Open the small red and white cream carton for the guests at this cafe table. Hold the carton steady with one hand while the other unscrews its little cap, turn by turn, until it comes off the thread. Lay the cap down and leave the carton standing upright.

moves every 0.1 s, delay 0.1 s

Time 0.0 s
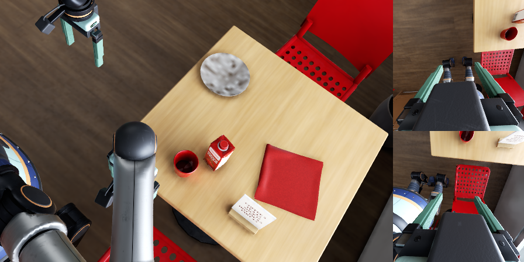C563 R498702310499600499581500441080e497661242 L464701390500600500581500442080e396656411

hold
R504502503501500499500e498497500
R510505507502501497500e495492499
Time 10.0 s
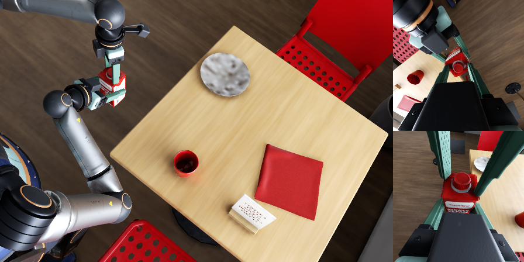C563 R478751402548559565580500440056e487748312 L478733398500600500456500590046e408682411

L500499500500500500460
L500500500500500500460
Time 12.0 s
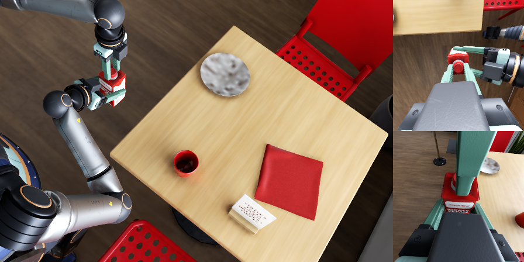C563 R478751402548559565580501440056e487748312 L478733398501600500454500411026e407680411

L500500500501445501500
L500500500501446500500
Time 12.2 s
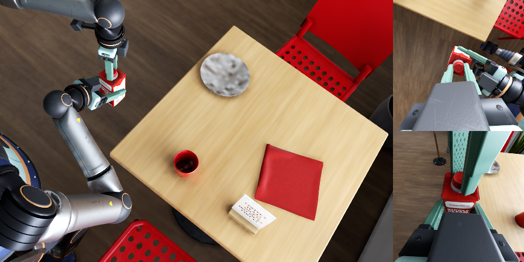C563 R478751402548559565580500440056e487748312 L478733398500600500494500400026e407680411

L499500500501446500500e500497500
L499500500500445501500
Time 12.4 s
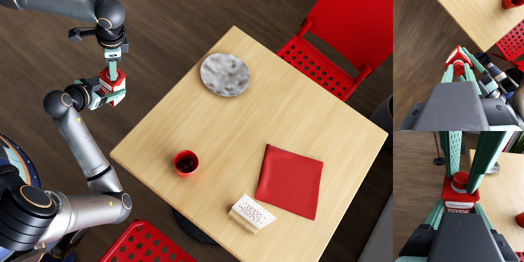C563 R478751402548559565580501440056e487748312 L478732398500600500533500406026e407680411

L500500500500446501500
L500500500500445500500e500498500
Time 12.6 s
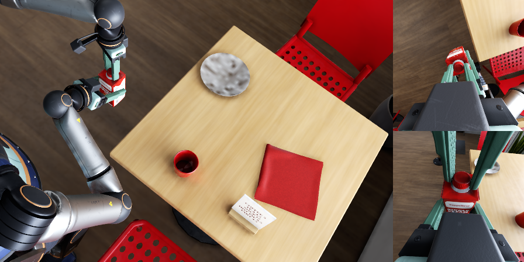C563 R478751402548559565580501440056e487748312 L478732398500600500568500427026e407679411

L500500500501445500500
L499500500500446501500
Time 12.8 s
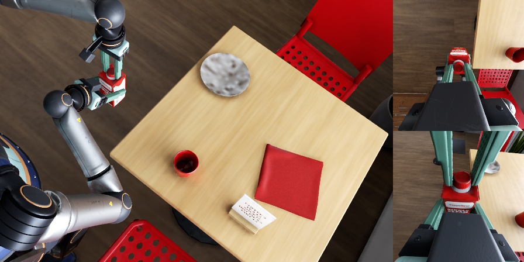C563 R478751402548559565580501440056e487748312 L478732398500600500592500460026e407679411

L500500500500446501500e501496498
L500500500500445500500
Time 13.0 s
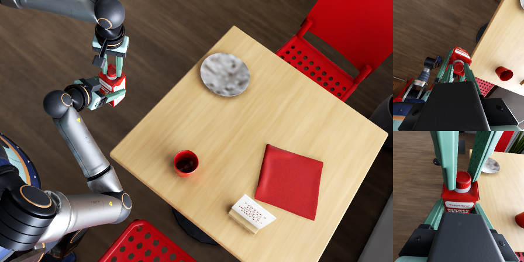C563 R478751402548559565580501440056e487748312 L478732398500600500600500499026e407679410

R500499500501500499500 L500499500501445500500
L499500500500451500500
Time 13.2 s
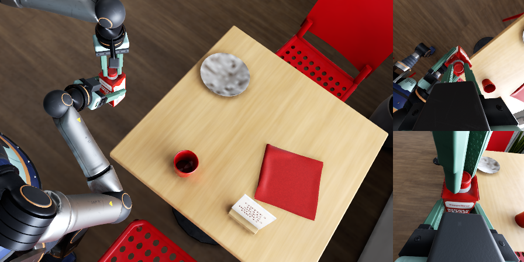C563 R478751402548559565580500440056e487748312 L478732398500600500596500529026e407677410

L500500500500462500500e501496499
L500499500500476500500
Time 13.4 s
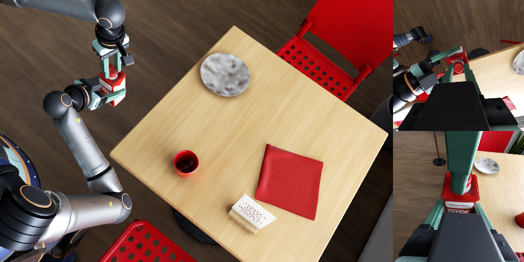C563 R479751402549558565580500440056e487748312 L478732398500600500571500570026e407677410

L500497500500490500500
L500495500
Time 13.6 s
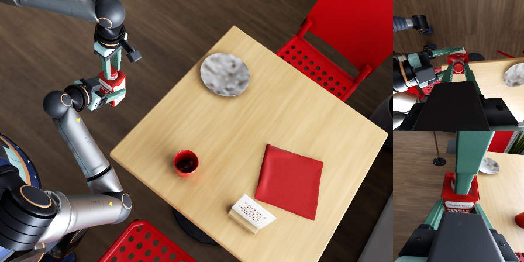C563 R478751402549558565580500440056e487748312 L478732398500600500556500583026e407676410

L500494500500500500500
L500495499
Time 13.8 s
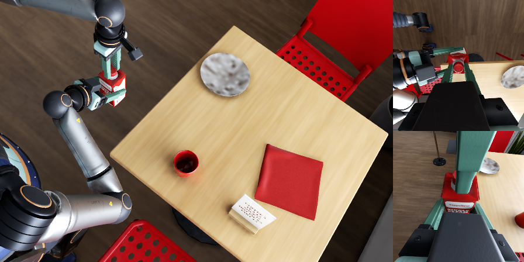C563 R478751402549558565580500440056e487748312 L478731399500600500555500584026e407676410

hold
hold
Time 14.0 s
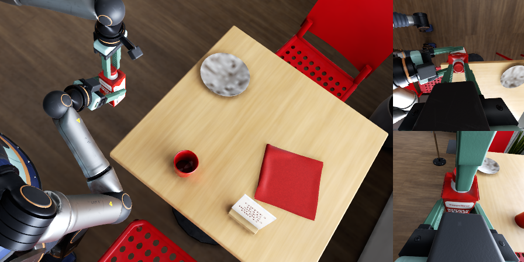C563 R478751402549558565580500440056e487748312 L478730399500600500555500584026e407675410

hold
L500494500
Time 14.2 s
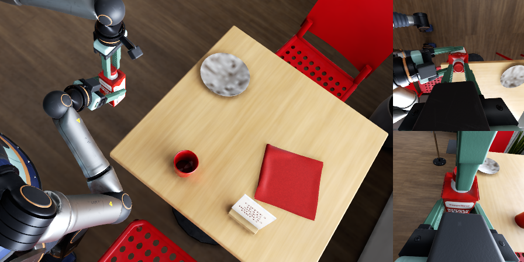C563 R478751402549558565580500440056e487748312 L478730398500600500555500584026e407675410

R500499499 L500489500500501500500
R506499497 L500489500500507500500
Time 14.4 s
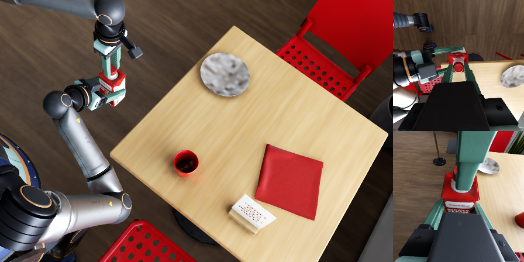C563 R478751402549558565580500440056e487748312 L478729398500600500555500584026e407675410

R514499493500501500500 L500492500500516500500
R526499487500502500500 L500495500500530500500
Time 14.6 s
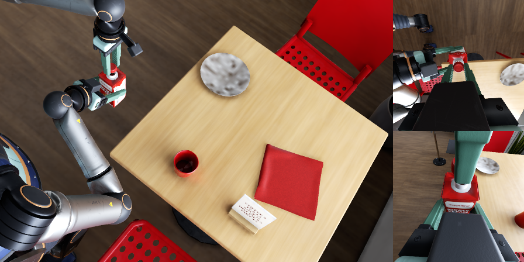C563 R479751401549558565580500440056e488748311 L478727398500600500558500581026e407674409

R538499482500503500500 L500498499500543500500
R548499477500504500500e524489464 L502505495500549499500e501503500
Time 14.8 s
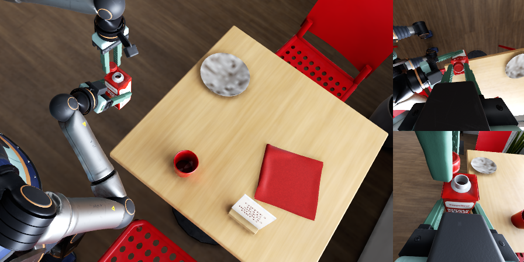C563 R485751399550559564579500439056e490748307 L478725399500600500574500567026e408674409

R554499474500504500500e526484459 L505513490499551498500e502506500
R556499473500504500500e524481457 L510525482499551496500
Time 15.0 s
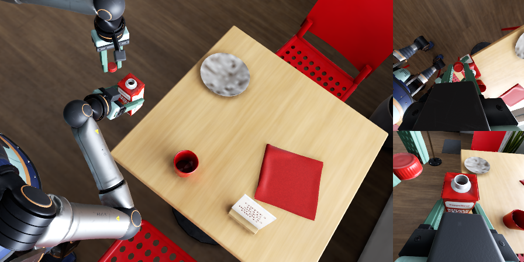C563 R495751394551559563577500437056e495745300 L479726398501600500593499536026e408675409

R557499473500504500500e521479457 L515536474500551494500
R557499473500505499500e518477460 L516542471501550493500
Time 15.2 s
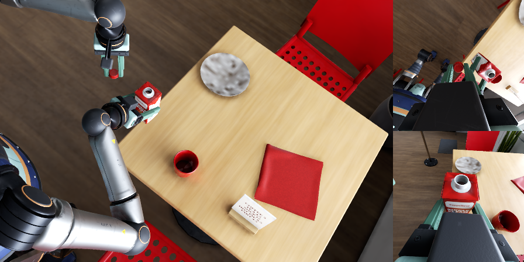C563 R507751389553559561576500435056e501741290 L480731394503600499600497499026e409677409

R557499473500505499500 L516542470502549493500
R557499472500505500500 L516542470502550492500
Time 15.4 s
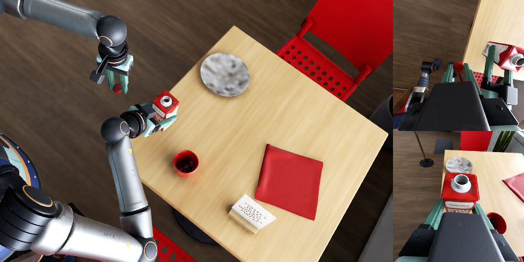C563 R520751383555559560574500432056e505736281 L484740388507600498592493462026e410683408

R556499472500504500500 L516541471503550492500
R556499473500504500500 L516541471505550492500e509523486
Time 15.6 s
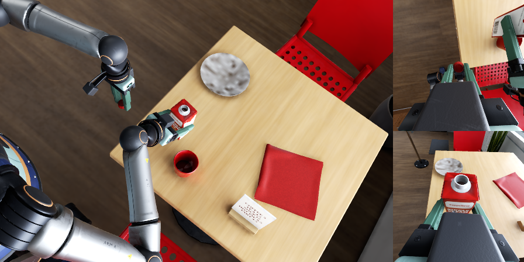C563 R533751377557559557571500430056e508731274 L488749381511599496571489430026e412689406

R555503474500504500500 L516542472506549491500e509520485
R548517477500504499500 L515544476507549490500
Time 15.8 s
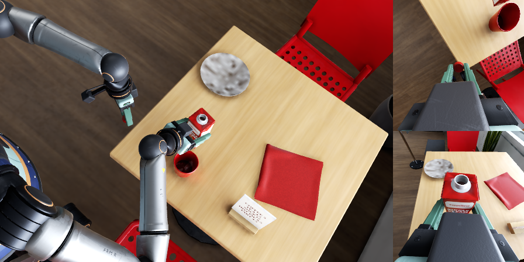C563 R545751372558559556569500428056e509725267 L491758375515599494539488409026e415694403

R538532481500505499500 L513546481507547491500
R522539489500504499500 L509542489506535493500
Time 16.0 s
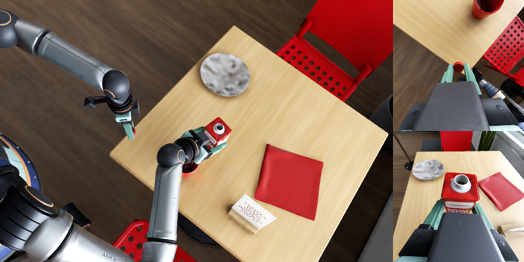C563 R556755367560559554567500426056e510722263 L495768369520598493503492400026e416699399

R507540495500503500500 L506536495504523495500
R499530499 L503525499502511497500
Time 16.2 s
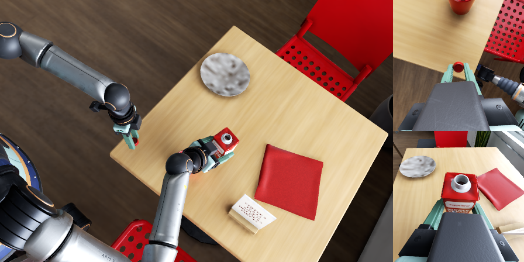C563 R562763364562559552565500424056e508724263 L497778366523597491475497403026e417705396

R498519500 L501516499501503499500
R499510501 L500509500
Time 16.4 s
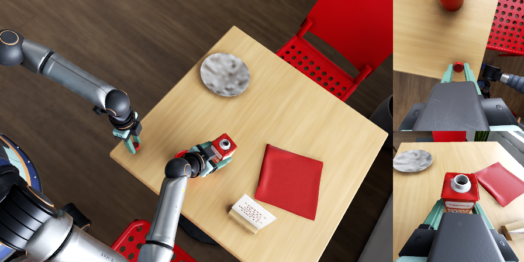C563 R562769363562559552564500423056e506728264 L498783366524597490466499406026e417709394

R499507500 L500506500
hold
